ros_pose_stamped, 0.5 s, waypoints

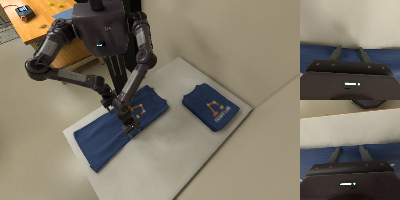R 403 -45 16, 16 10 -98, -49 87 0, 60. L 628 86 18, 30 17 -94, 50 -87 0, 55. Base. Camera 958 120 942, -53 11 -84, 19 98 0
right_pose: {position: {x: 0.4027, y: -0.0448, z: 0.0161}, orientation: {x: -0.254, y: 0.963, z: 0.026, w: 0.091}}
right_gripper: {position: 0.0598}
left_pose: {position: {x: 0.6281, y: 0.0864, z: 0.0178}, orientation: {x: -0.951, y: -0.255, z: -0.169, w: 0.046}}
left_gripper: {position: 0.0549}
base: {forward: 0.0000, left: 0.0000, turn_left: 0.000}

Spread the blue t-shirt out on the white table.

right_pose: {position: {x: 0.4038, y: -0.0449, z: 0.0149}, orientation: {x: -0.253, y: 0.963, z: 0.025, w: 0.088}}
right_gripper: {position: 0.0548}
left_pose: {position: {x: 0.6283, y: 0.0860, z: 0.0158}, orientation: {x: -0.950, y: -0.259, z: -0.167, w: 0.043}}
left_gripper: {position: 0.0547}
base: {forward: 0.0002, left: -0.0001, turn_left: 0.000}
